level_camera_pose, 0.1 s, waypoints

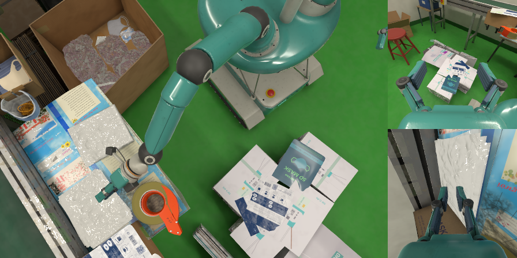R -297 1109 21, -70 49 -52, 39 87 30, 19. L 574 912 415, -25 29 -92, -97 -3 25, 96. Camera 1809, -1 98 21, 100 1 0
R426777255430549448539587530019 L643728354475529408403497525096

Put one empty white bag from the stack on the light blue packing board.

R426778257431550448541586530020
